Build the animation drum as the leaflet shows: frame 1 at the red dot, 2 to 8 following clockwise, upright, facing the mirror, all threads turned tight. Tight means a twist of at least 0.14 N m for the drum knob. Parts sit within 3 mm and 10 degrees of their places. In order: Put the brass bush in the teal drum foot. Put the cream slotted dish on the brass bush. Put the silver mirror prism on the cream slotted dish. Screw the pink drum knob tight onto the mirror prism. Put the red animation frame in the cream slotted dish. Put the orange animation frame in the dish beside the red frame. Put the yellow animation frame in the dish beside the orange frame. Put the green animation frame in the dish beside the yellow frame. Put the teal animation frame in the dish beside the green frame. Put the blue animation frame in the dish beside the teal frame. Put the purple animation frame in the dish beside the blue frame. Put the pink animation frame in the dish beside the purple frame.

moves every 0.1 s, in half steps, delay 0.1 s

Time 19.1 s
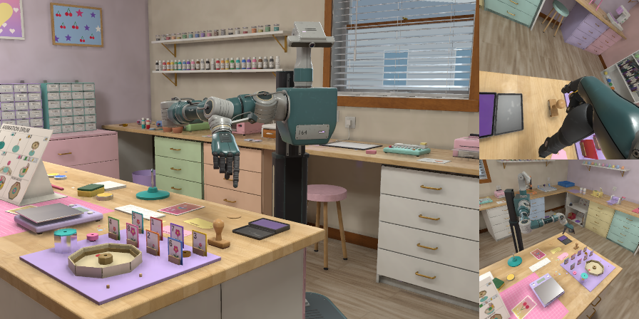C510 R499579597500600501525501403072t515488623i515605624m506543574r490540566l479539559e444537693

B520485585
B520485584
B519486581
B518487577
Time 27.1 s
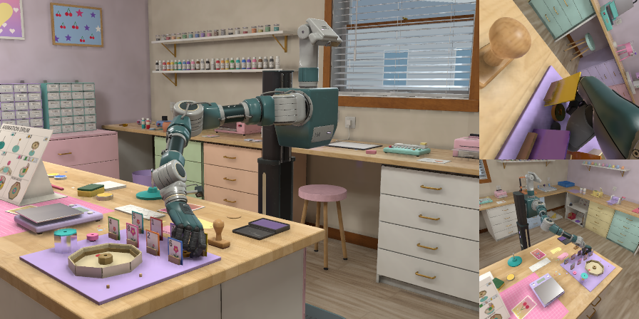C510 R465619551480596478572499430025t517519606i516574607m506543574r490540566l479539559e460538651

Rt499500500
hold
hold
R503500503t501504500i501495500
R503502503
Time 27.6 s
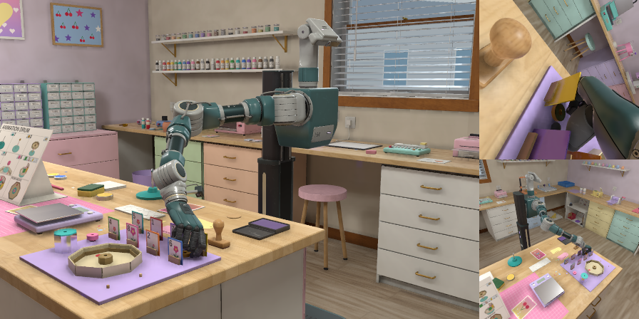C510 R465618551480596479572499430025t516519606i516574607m506543574r490540566l479540559e460538651

hold
Rt500502500i500495500
R502502501502500501500
Rt500503500i500496501
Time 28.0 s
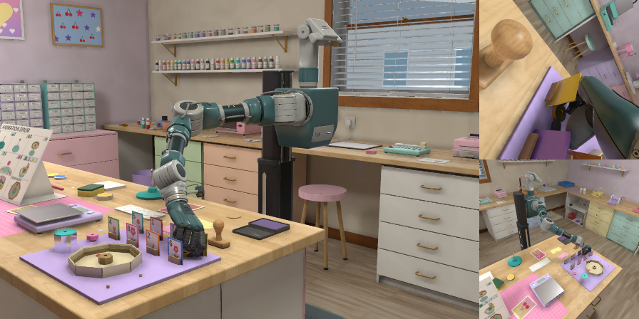C510 R465619551480596478572499430018t517523606i517569607m506543574r490540566l479539559e460538651

Ri500496501
R501502503t500503500i500496501
Rt500499500i500500501
Rt500501499i500498499m500501499r500500499l500500499
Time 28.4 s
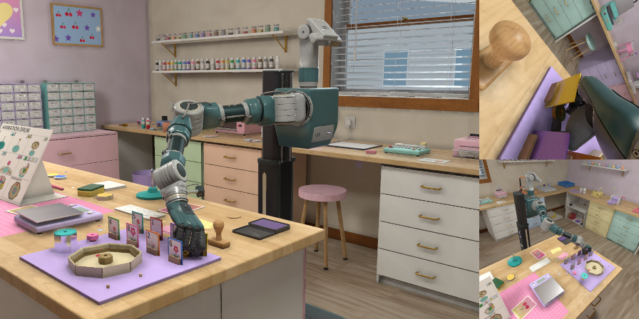C510 R466619551480596479572500430015t517525607i517566608m506543574r490540566l479539559e460538651

R498502504t501504498i501496498m500500497r500500497l500500497
R501498503i501495498
R501492503t500505499i501495499m500500497r500500497
R502488501t500503499m500500497r500500497l501501498
R502482501t499501500i500497499m500500497r500500497l501501498
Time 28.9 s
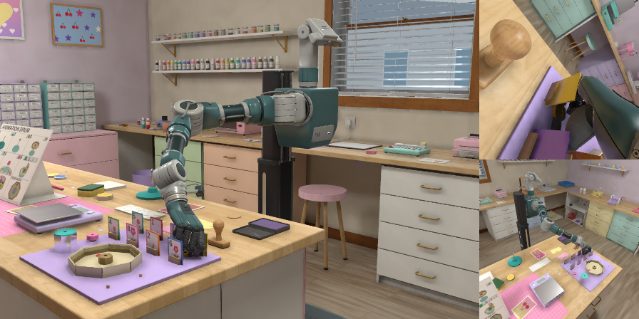C510 R465618551480596479572500430013t518527606i518566607m506543571r490540563l479540557e460537651

R504478502i500497499m500500497r500500497l500500498
R501470503r500501498l500500498
R501462503m500501499l500500499
R502454501
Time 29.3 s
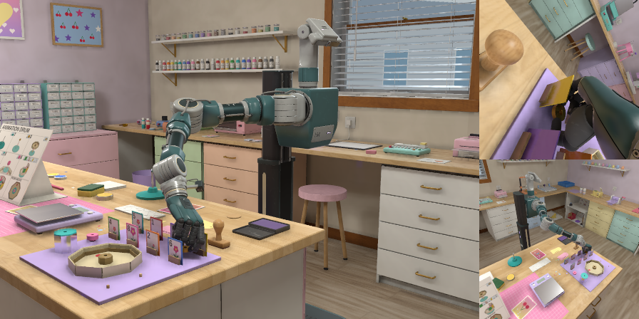C510 R465614551480596479572500430013t517527606i517566608m506543568r491540560l479540554e460535652

R504446502
R502442501
R504440502
R502446501
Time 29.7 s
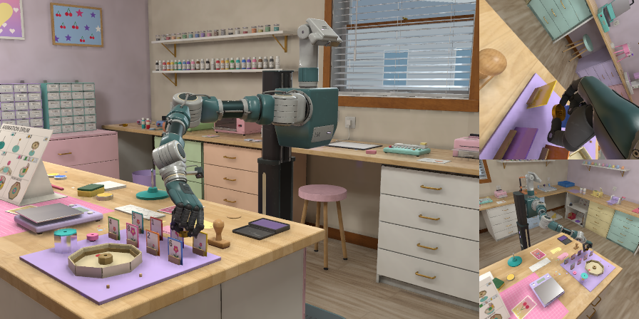C510 R465605551480596479572500430014t517527606i517566608m506544567r491541560l479540554e459530654

R502456501
R502472501
hold
R502496501
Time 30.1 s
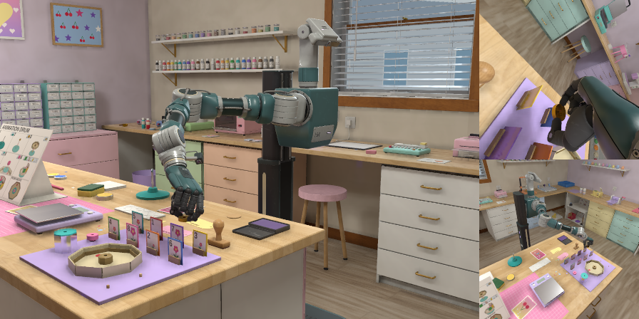C510 R465595551480596479572500430014t517527606i517566608m506544567r491541560l479540554e459527656

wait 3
R504498502
R505498503
hold
hold
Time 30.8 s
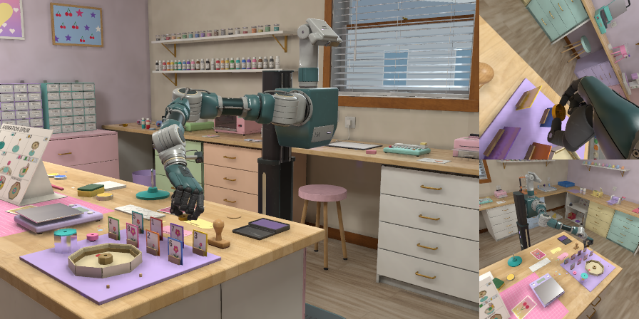C510 R465595551480596479572500430014t517527606i517566608m506544567r491541560l479540554e459527656

R502494501
R502478501
R503458503
R503450503
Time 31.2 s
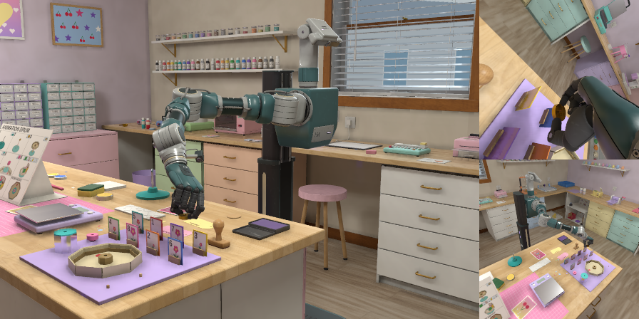C510 R466593551480596479572500430014t517527606i517566608m506544567r491541560l479540554e459526656

R502454501
R504472500
hold
hold
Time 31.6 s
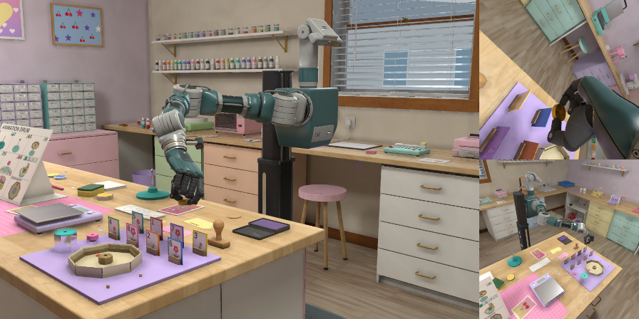C510 R466584551480596479572500430014t517527606i517566608m506544567r491541560l479540554e458523657

hold
B499503497
B498511488
B496524474
B494538459
